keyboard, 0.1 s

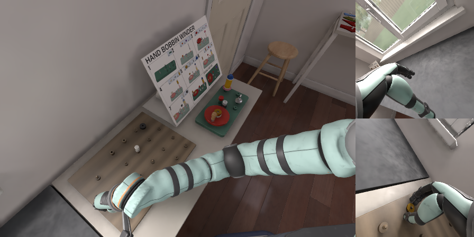R -180 591 110, 0 100 0, -98 0 18, 27, tips 13 20 105, 20 59 106, 6 59 105. L -112 294 -304, 0 100 0, 100 0 8, 81, tips 13 10 103, 18 -89 104, 3 -90 105. Base. Camera 612, 2 79 61, 100 -3 0

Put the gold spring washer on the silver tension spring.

R> x5 thumb 0 4 0 index 0 -4 0 middle 0 -2 0
